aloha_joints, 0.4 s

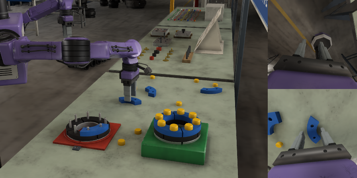R joints 97 40 73 88 69 92 56, 557 -191 31, 0 0 -100, -60 -80 0, 56. L joints 146 101 57 124 33 151 -20, 350 421 182, 0 0 -100, 26 -97 0, 44. Torso joints 722. Base. Camera 198 -1514 595, 25 90 -36, 96 -27 0
[2.548, 1.762, 0.998, 2.173, 0.571, 2.632, -0.351, 0.46, 1.696, 0.690, 1.266, 1.529, 1.202, 1.614, 0.970, 0.60, 0.722, 0.000, 0.000, 0.000]

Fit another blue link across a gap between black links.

[2.548, 1.763, 0.997, 2.172, 0.571, 2.632, -0.351, 0.46, 1.669, 0.687, 1.261, 1.530, 1.188, 1.579, 1.001, 0.60, 0.722, 0.000, 0.000, 0.000]
